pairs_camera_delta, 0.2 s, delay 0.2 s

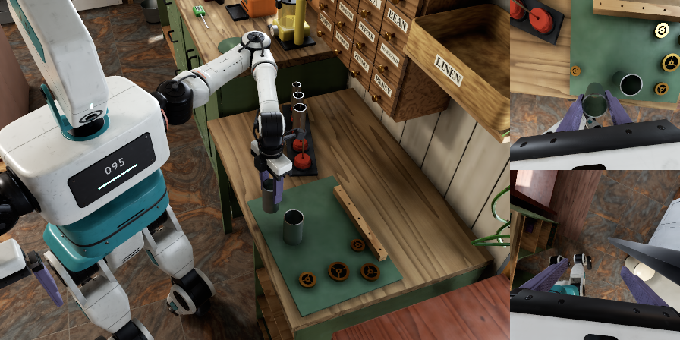R -412 256 780, 2 69 73, -84 40 -36, 128. L 47 65 1312, 2 69 72, 56 59 -58, 50. Base. Camera 1128, -2 -69 -72

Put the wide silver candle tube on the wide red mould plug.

R: position x=+0 y=+0 z=+0 | L: position x=+0 y=-4 z=-4 rotation rx=+0.0 ry=-0.1 rz=+0.0 grip=-9 | base forward=+0 left=+0 turn_left=+0.0
